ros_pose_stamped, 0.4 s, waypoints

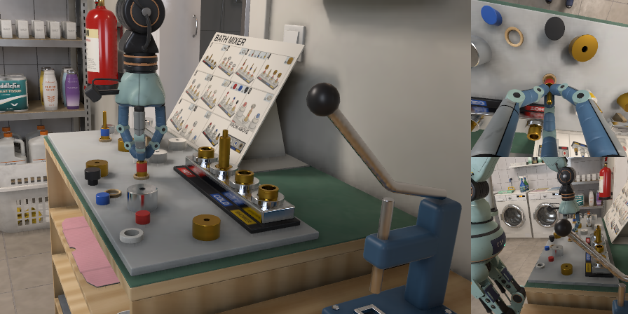R 468 -12 64, 1 0 -100, 33 94 0, 3, tips 0 -10 147, 8 5 147, -8 4 147. Base. Camera 239 -889 325, 42 86 -28, 91 -42 5
pose: {position: {x: 0.4679, y: -0.0116, z: 0.0643}, orientation: {x: 0.166, y: 0.986, z: 0.001, w: 0.004}}
gripper: {position: 0.0027}
thumb: {thumb_x: 0.0000, thumb_y: -0.0096, thumb_z: 0.1467}
index: {index_x: 0.0081, index_y: 0.0045, index_z: 0.1469}
middle: {middle_x: -0.0081, middle_y: 0.0044, middle_z: 0.1466}
base: {forward: 0.0000, left: 0.0000, turn_left: 0.000}

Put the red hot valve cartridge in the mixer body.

pose: {position: {x: 0.4741, y: -0.0126, z: 0.0774}, orientation: {x: 0.166, y: 0.986, z: 0.001, w: 0.004}}
gripper: {position: 0.0000}
thumb: {thumb_x: 0.0000, thumb_y: 0.0033, thumb_z: 0.1395}
index: {index_x: -0.0082, index_y: -0.0044, index_z: 0.1356}
middle: {middle_x: 0.0070, middle_y: -0.0043, middle_z: 0.1358}
